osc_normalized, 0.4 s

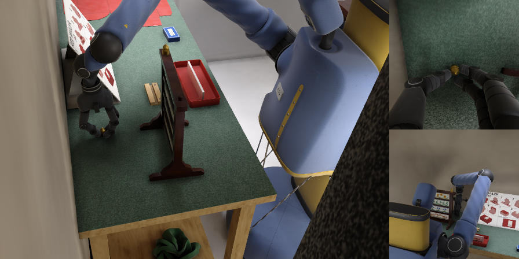R 818 8 28, -9 0 -100, -100 -4 9, 10, tips 0 -18 176, 15 19 178, -15 10 178. Base. Camera 830 1099 1010, -22 -71 -67, -97 24 6

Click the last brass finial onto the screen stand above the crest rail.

[0.000, 0.000, 0.000, 0.000, 0.000, 0.000, 1.00, 0.000, 0.108, -0.043, 0.000, -0.085, -0.029, 0.000, -0.064, -0.033, 0.000, 0.000, 0.000]
